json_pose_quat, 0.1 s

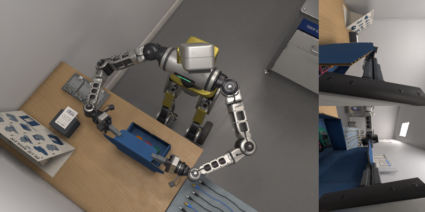R 514 -146 226, 18 98 4, -24 1 97, 3. L 523 57 226, 9 -100 4, -24 1 97, 2. Base. Camera 763 269 1615, -32 -21 -92, -50 87 -3
{"right": {"position": [0.514, -0.146, 0.226], "rotation": [0.152, -0.021, 0.694, 0.703], "gripper": 0.003}, "left": {"position": [0.523, 0.057, 0.226], "rotation": [0.710, 0.692, -0.054, 0.119], "gripper": 0.002}, "base": [0.000, 0.000, 0.000]}

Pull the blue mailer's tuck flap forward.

{"right": {"position": [0.515, -0.146, 0.224], "gripper": 0.036}, "left": {"position": [0.524, 0.057, 0.224], "rotation": [0.709, 0.694, -0.053, 0.118], "gripper": 0.042}}
